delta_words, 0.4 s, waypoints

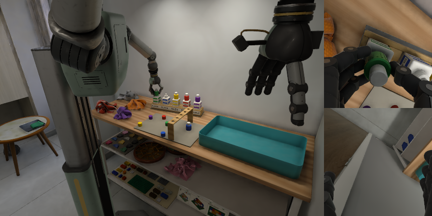R 227 159 371, 0 100 0, 0 0 100, 126, tips 0 -75 145, 23 74 147, 0 74 147, -23 74 147. L -70 532 1510, 7 99 14, 99 -5 -14, 30, tips 0 23 145, 23 -18 145, 0 -25 147, -23 -17 146. Base. Camera 670, -2 41 91, 100 5 0

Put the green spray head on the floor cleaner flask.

R right 0 tipaway 0 L left 1 down 1 cw 24 close 15t500494498i500500500m500510497r500500500 B500500500
